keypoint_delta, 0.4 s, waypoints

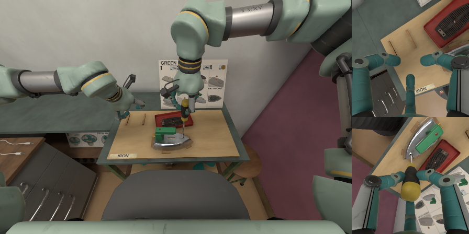R 37 299 311, 0 100 1, -24 -1 97, 25, tips 0 -19 145, 19 10 145, -19 10 146. L -198 365 381, 2 88 48, 100 -3 1, 40, tips 0 28 132, 24 -14 133, -24 -14 133. Base. Camera 561, 0 75 67, 100 0 0

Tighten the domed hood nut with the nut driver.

R499506500486500513518500487t501518491i463485473m536487476 L500500500495500499504500499t500500501i500500500m500500500 B500500500
